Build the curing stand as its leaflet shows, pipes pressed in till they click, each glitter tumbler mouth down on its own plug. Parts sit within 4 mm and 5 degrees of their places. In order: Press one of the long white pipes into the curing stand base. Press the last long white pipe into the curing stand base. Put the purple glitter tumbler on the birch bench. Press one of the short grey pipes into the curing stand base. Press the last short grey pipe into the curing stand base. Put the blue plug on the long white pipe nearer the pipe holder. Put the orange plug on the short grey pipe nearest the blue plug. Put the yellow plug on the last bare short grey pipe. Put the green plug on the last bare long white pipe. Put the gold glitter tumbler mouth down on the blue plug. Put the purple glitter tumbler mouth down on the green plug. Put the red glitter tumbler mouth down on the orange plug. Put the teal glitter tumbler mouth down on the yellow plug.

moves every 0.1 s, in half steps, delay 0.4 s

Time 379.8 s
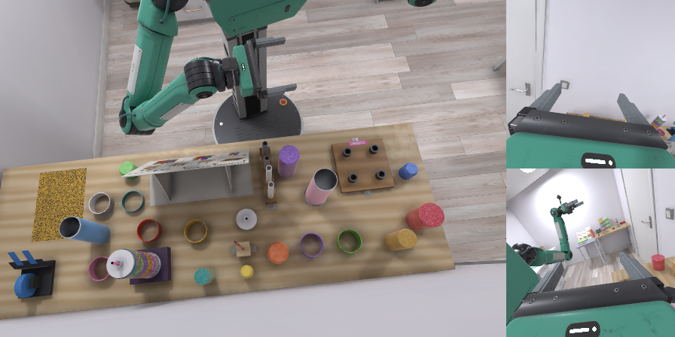C571 R516655371597508525523524406110e396716366 L652617403501507400401488498110e635701484

hold
hold
hold
hold
hold
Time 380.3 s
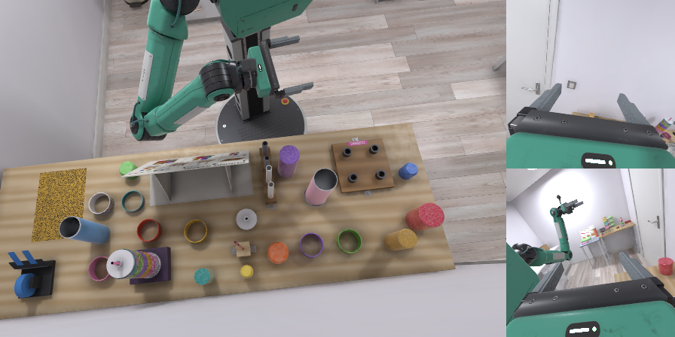C571 R522655372596507529526524407110e404716362 L657617409505507400401489495110e638701489

hold
hold
L482510494503502501460
L465524486506504499460
L445540476511506498460
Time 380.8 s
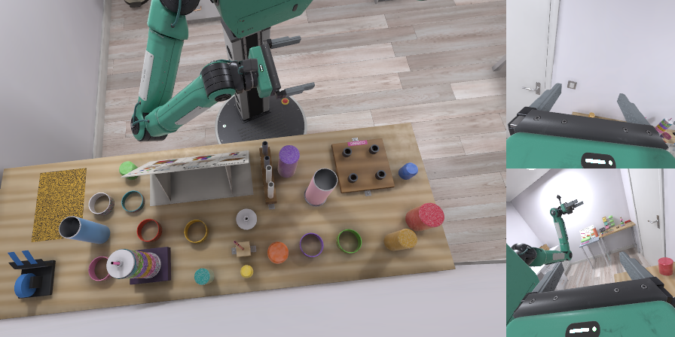C571 R523655372596508529526524407110e404716362 L658617409505507400401488495110e638701489

L425552467513508499460
L416560463513508499473
L416562463515510498500
L417562465515510498500
L417562465515510498500
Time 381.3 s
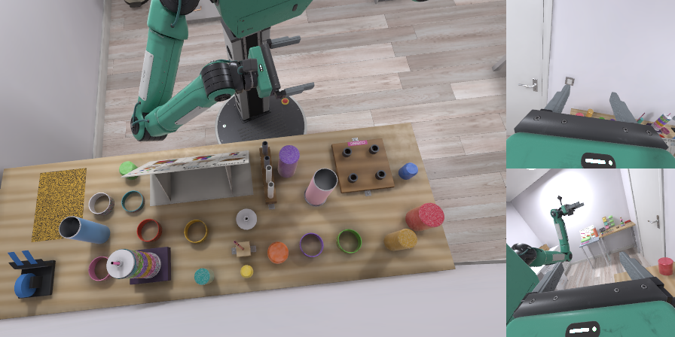C571 R523655372596508528526524407110e404716362 L651623405502511401401489497070e636703489

L416562463517510497500
L418560464515510498500
L417562465515510498500e499502491
L417562465515510498500e502500485
L419560465514510496500e506496480
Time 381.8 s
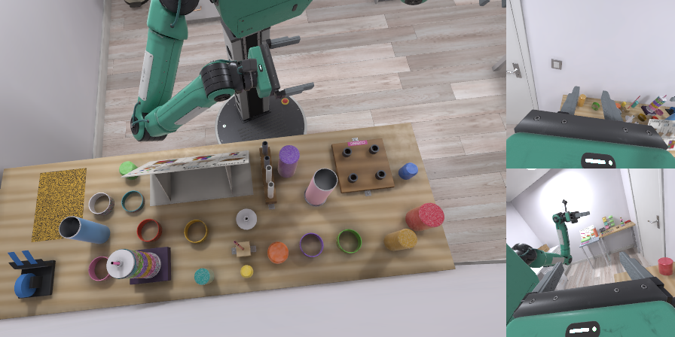C571 R523655372596508528526524407110e404716362 L627642393493527404400491504043e632708492

L419560465516510495500e508496471
L418562466516510495500e506498461
L417562465514510496500e502506450
L417562465514512496500e492514439
L419560465516512495500
